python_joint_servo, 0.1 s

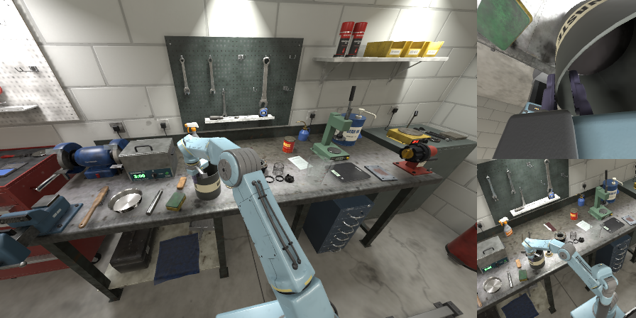R joints -16 50 18 61 -39 85 -37, 649 268 129, -1 0 -100, 71 -70 0, 19. Torso joints 524. Base. Camera 28 169 651, 82 -15 -55, -18 -98 0
arm.servo_j([-0.284, 0.866, 0.309, 1.066, -0.672, 1.480, -0.649])
arm.gripper.move(0.019)
torso.move(0.524)
base.move(0.000, 0.000, 0.000)

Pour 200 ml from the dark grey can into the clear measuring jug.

arm.servo_j([-0.280, 0.874, 0.309, 1.071, -0.669, 1.463, -0.644])
arm.gripper.move(0.016)
